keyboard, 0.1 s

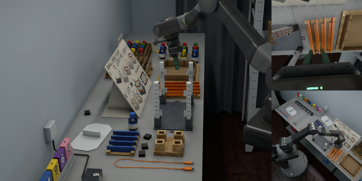R 175 771 1939, 16 99 -2, 12 0 99, 29. Base. Camera 936, -2 42 91, 100 5 0

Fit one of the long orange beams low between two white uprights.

> d4 f21 w12 l1
